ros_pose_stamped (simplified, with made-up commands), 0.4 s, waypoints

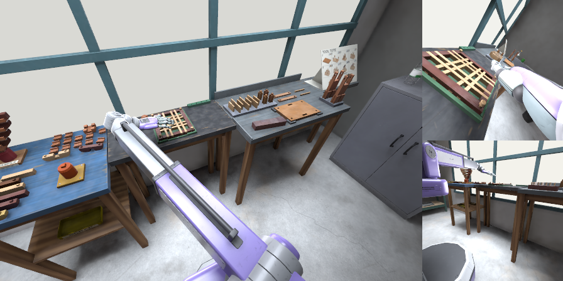R 792 108 896, 15 -30 -94, 13 -94 32, 21, tips 58 101 76, 24 133 100, 4 141 106, -17 135 99, -40 112 90. Base. Camera 32 138 1487, 67 -30 -68, -41 -91 0
pose: {position: {x: 0.7917, y: 0.1080, z: 0.8956}, orientation: {x: 0.983, y: 0.076, z: 0.063, w: 0.156}}
gripper: {position: 0.0209}
thumb: {thumb_x: 0.0583, thumb_y: 0.1009, thumb_z: 0.0761}
index: {index_x: 0.0243, index_y: 0.1329, index_z: 0.1005}
middle: {middle_x: 0.0045, middle_y: 0.1408, middle_z: 0.1060}
ring: {ring_x: -0.0172, ring_y: 0.1355, ring_z: 0.0989}
little: {little_x: -0.0403, little_y: 0.1115, little_z: 0.0895}
base: {forward: 0.0000, left: 0.0000, turn_left: 0.000}

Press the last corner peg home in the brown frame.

pose: {position: {x: 0.7918, y: 0.1077, z: 0.8952}, orientation: {x: 0.983, y: 0.076, z: 0.063, w: 0.156}}
gripper: {position: 0.0002}
thumb: {thumb_x: 0.0237, thumb_y: 0.0470, thumb_z: 0.0813}
index: {index_x: 0.0174, index_y: 0.0515, index_z: 0.1200}
middle: {middle_x: 0.0059, middle_y: 0.0384, middle_z: 0.0903}
ring: {ring_x: -0.0091, ring_y: 0.0336, ring_z: 0.0839}
little: {little_x: -0.0214, little_y: 0.0347, little_z: 0.0780}
